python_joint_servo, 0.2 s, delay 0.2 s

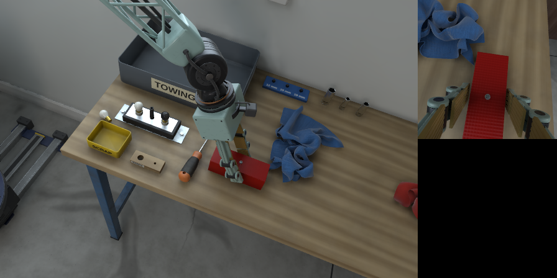R joints -20 61 73 -20 23 -145, 1078 326 43, 43 1 -90, 3 -100 0, 68. Torso joints 166. Camera 1084 -180 825, -12 57 -81, 92 37 12
arm.servo_j([-0.344, 1.072, 1.273, -0.356, 0.400, -2.527])
arm.gripper.move(0.068)
torso.move(0.166)

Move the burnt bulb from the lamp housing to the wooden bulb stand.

arm.servo_j([-0.386, 0.961, 1.417, -0.463, 0.407, -2.312])
